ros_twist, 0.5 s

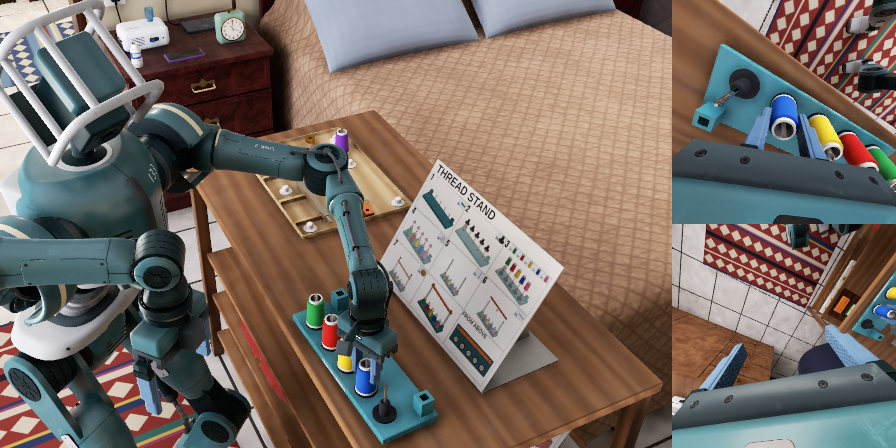R 415 -290 369, 0 0 -100, 0 100 0, 110. L 540 86 72, 0 0 -100, -95 31 0, 35. Base. Camera 953 -899 1220, -35 72 -60, 90 43 0

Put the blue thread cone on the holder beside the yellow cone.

right_twist: {linear: {x: 0.000, y: 0.000, z: 0.000}, angular: {x: 0.00, y: 0.00, z: 0.00}}
right_gripper: {position: 0.110}
left_twist: {linear: {x: 0.000, y: 0.000, z: 0.001}, angular: {x: 0.00, y: 0.00, z: 0.00}}
left_gripper: {position: 0.054}
cmd_vel: {linear: {x: 0.000, y: 0.000}, angular: {z: 0.000}}
